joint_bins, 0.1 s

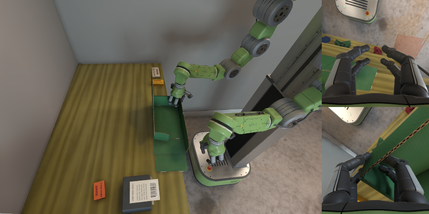R joints -13 -6 29 82 131 132 100, 461 -111 812, 1 -1 -100, 72 69 0, 5, tips 20 -17 144, 18 4 140, -18 15 145, -18 -14 143. L joints 10 -38 77 64 55 -143 -32, 377 257 867, -14 0 -99, -20 98 3, 27, tips 18 22 147, 18 -21 147, -18 -21 146, -18 22 147. Torso joints 739. Base. Camera 679 528 1546, -13 -64 -76, -99 12 7

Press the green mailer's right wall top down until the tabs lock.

128 128 128 128 128 128 126 14 128 127 128 128 129 128 128 129 128 128 127 128 128 128 128 128 128 128 128 108 128 132 128 128 124 128 128 124 128 128 132 128 128 128 128 128
